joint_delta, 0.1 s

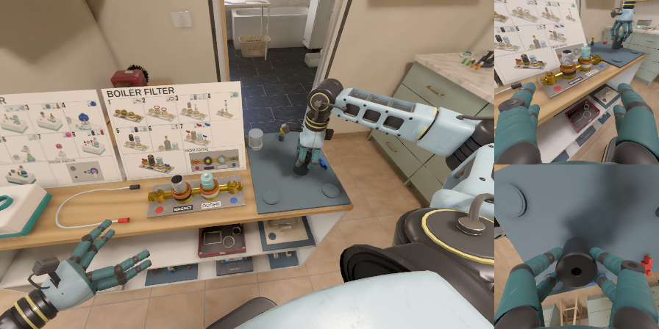R joints 65 83 -69 109 -94 88 -118, 418 -399 87, 0 0 -100, 80 -60 0, 36, tips 19 -26 130, 19 26 130, -19 28 130, -19 -28 131. L joints -28 17 15 135 83 -66 30, 380 145 99, 50 -81 -31, -85 -52 0, 112, tips 19 66 131, 19 -66 131, -19 -66 131, -19 66 131. Torso joints 699. Base. Head -27 49. Camera 121 -37 546, 59 -30 -75, -45 -89 0

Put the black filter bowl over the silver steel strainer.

R525454509517500541474485t499511497i500480494m500479494r500523493 L500500500500500500500500 B500500500
